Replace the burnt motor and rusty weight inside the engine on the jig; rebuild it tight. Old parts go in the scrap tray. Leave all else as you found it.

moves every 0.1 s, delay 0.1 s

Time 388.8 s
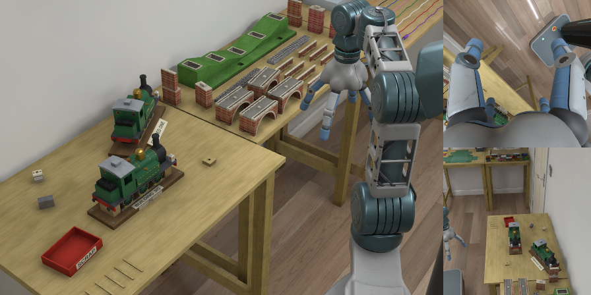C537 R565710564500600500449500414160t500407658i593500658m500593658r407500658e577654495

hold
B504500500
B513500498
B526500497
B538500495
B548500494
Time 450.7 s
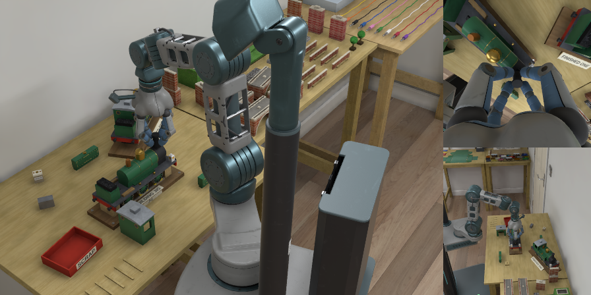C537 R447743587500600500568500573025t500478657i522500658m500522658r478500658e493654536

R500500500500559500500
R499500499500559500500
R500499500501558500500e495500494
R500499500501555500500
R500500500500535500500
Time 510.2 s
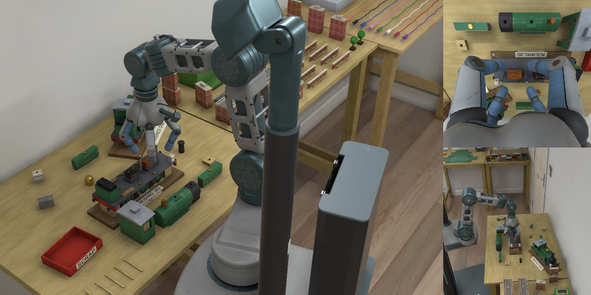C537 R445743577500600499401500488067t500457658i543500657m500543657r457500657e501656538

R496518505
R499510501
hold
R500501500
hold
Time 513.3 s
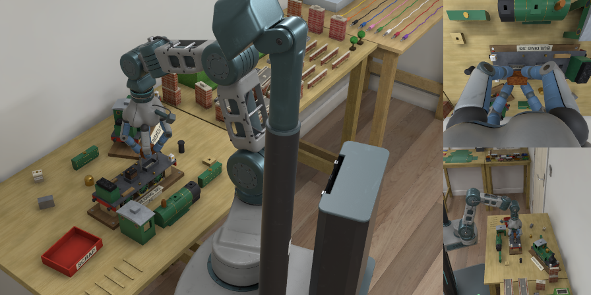C537 R442744580500600500400500490029t500476657i525500657m500524657r476500657e497657541

R483478473500527500500
R476489462500532499500
R472498456499531499500
R472505455499529500500
R472509455500526501500
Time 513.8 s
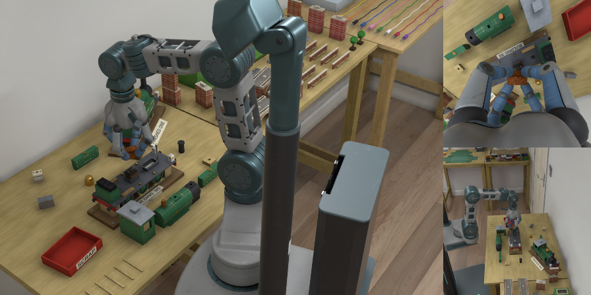C537 R431737564500600500407500537029t500476657i525500657m500524657r476500657e496655535

R472511455500524500500e483503496
R472512455499523500500
R473514457499523501500
R472515457500523501500
R473517456500523500500
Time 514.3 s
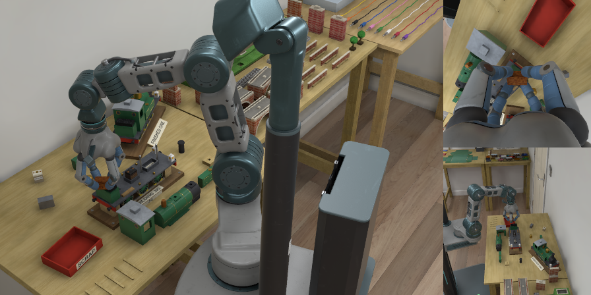C537 R417743541500600500431500573029t500476657i525500657m500524657r476500657e486656532

R473518457499524500500
R474520458499523501500
R474522459500523501500
R476524462500519501500
R479524466500514500500
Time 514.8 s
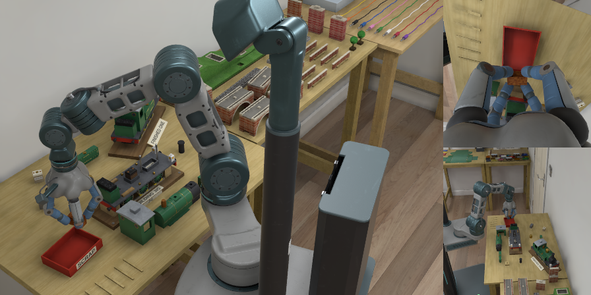C537 R403754519500600501466500594029t500476657i525500657m500524657r476500657e470658527

R484521475499508500500
R490518485499504501500
R496512494500501501500
hold
hold
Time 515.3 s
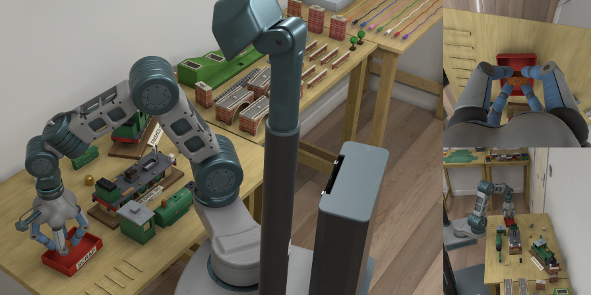C537 R397764510500600500476500597029t500476657i525500657m500524657r476500657e458662521

hold
hold
hold
R500505499
R501511498e496506499
R501515499e495506499
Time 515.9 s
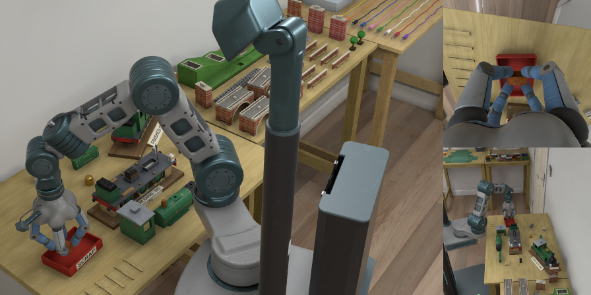C537 R397764510500600500476500597029t500476657i525500657m500524657r476500657e458662521

R500514500e496507500
R500511500e495504499
R500507500e498503500
R500503500e500500500
hold
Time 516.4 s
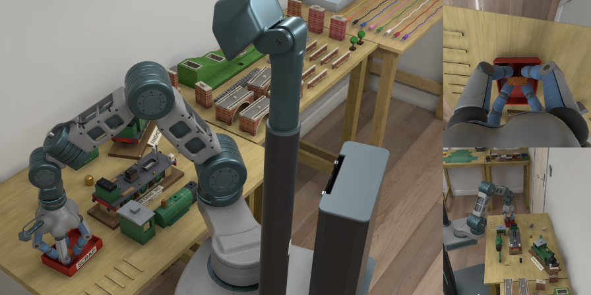C537 R397771509500600500476500597029t500476657i525500657m500524657r476500657e455665521

hold
hold
hold
R500501500t500503499i495500498m500494498r506500498
Rt500499500i501500500m500500501r501500500
Rt500498500i502500500m500502500r498500500
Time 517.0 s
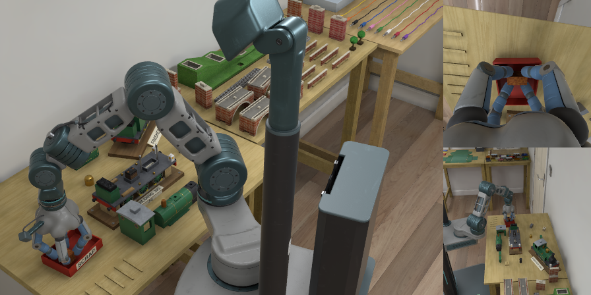C537 R397771509500600500476500597029t500476657i525500657m500524657r475500657e455665521

R500499500t500496500i504500500m500504500r496500500
R500493500t500492500i508500500m500509499r491500500
R501484501500498500500t500491500i509500500m500510500r490500500
R503472505500491500500t500495500i505500500m500506500r494500500
R507464511500483500500m500502500r499500500
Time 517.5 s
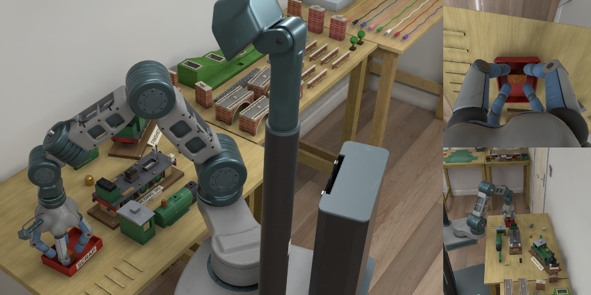C537 R397768509500600500475500597046t500467658i533500657m500532657r467500658e457664521

R513463522500474500500
R519467533500467500500
R523474541500465499500
R525480543500467499500
R526485544500469499500
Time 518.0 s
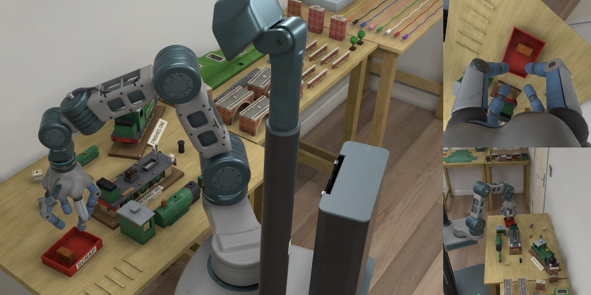C537 R405751522499600500434500575050t500466658i534500657m500534657r466500658e471658527

R527488545500470499500
R528492546501471500500
R527494546501470500500
R527497546501469499500
R526500546500468499500
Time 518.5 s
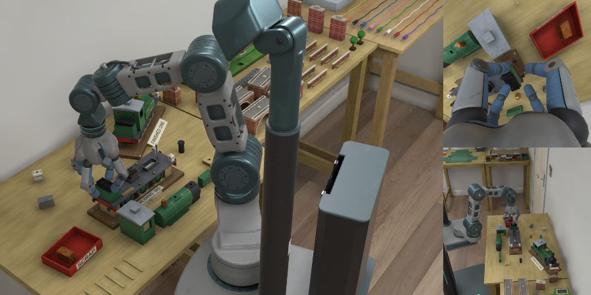C537 R419745545499600500405499530050t500466658i534500657m500534657r466500658e486656533

R525504543500473499500
R522506537501480500500
R515508525501488500500
R509509515
R503507507
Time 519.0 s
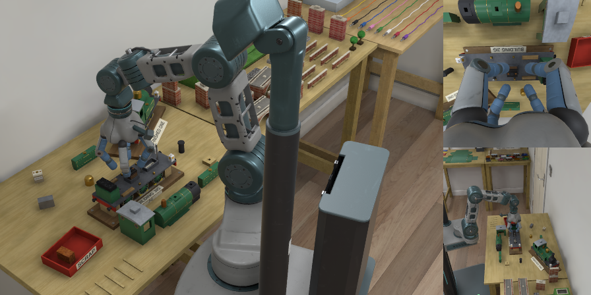C537 R431747565500600500401500488050t500466658i534500657m500534657r466500658e492656537

hold
hold
hold
hold
R500506500
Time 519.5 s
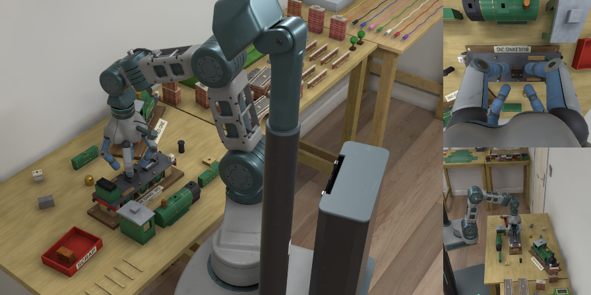C537 R432749567500600500401500488050t500466658i534500657m500534657r466500658e492656538

R500513500
R500516500
R500514499
R500508499
R500503500
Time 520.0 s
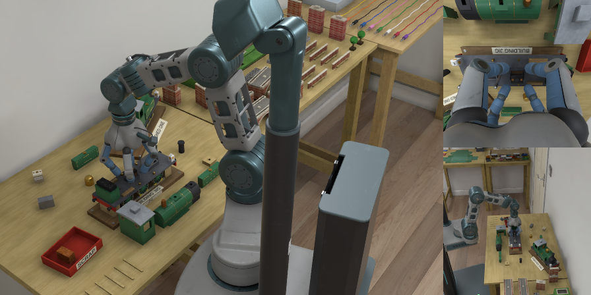C537 R432755567500600500401500488050t500466658i534500657m500534657r466500658e489657539

hold
hold
hold
Rt500512500i489500500m500488500r512500500
hold
Rt500513500i488500500m500488500r513500500
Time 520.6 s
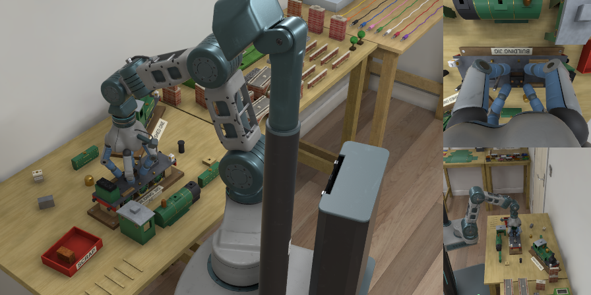C537 R432756567500600500401500488038t500472658i530500657m500529658r471500658e489657539

Rt500508500i488500500m500488500r511500500
Rt500502498i498500499m500497498r503500498
Rt500505496i494500496m500492495r508500495
Rt500508495i490500493m500488492r513500492
Rt500506497i493500496m500492495r509500495
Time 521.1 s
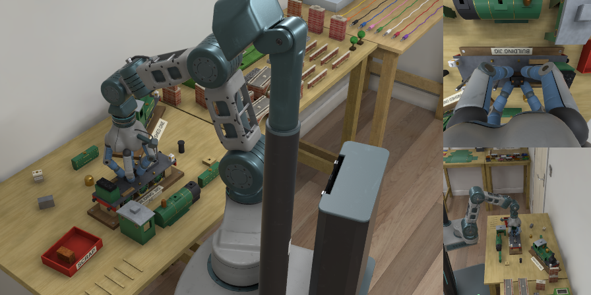C537 R432756567500600500401500488027t500477657i524500657m500524658r477500658e489657539

R500496500t500505498i494500497m500492497r508500496
R500491500
R498485498
R496479493500499500500
R490477484500498500500
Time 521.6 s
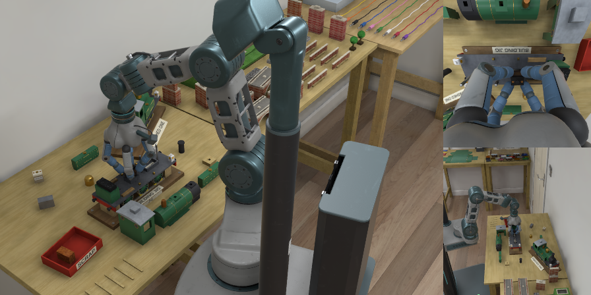C537 R431751566500600500401500488027t500477657i524500657m500524657r477500657e490657538

R484478472500497500500
R478483463500496500500t500506498i492500497m500490496r510500496
R475490458500496500500t500507497i490500496m500489495r511500495e489502494
R473496456500497500500m500488495r512500495
R475501455499497500500
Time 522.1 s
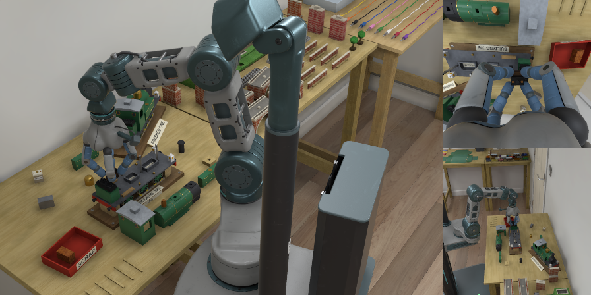C537 R421743550500600501402500482027t500477657i523500657m500523657r477500657e489656534

R473506455499497500500
R474512456500497500500
R476517458500497500500t500506498i492500497m500491496r510500496
R478523461499497500500t500505498i493500497m500492496r509500496
R480528468
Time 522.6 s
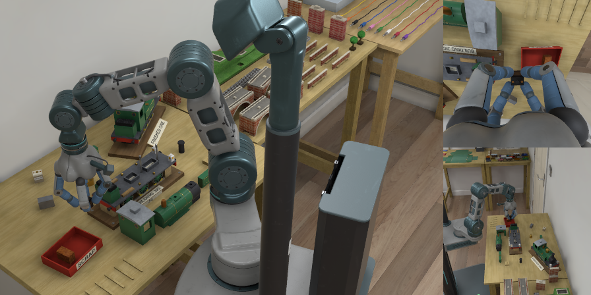C537 R408748527500600501403501477027t500477657i524500657m500523657r477500657e477657530

R486532476t500506498i492500497m500490496r510500496
R492530485t500507497i491500496m500489495r511500495
R496523494i490500496r512500495
R499513498
R500505500
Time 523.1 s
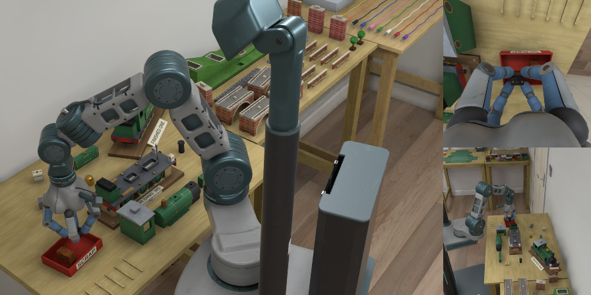C537 R403762518501600500403501476027t500477657i523500657m500523657r477500657e465661526

Rt500506498i492500497m500490496r510500496
Rt500505498i494500498m500492497r508500497
hold
Ri494500497
hold
R500500500
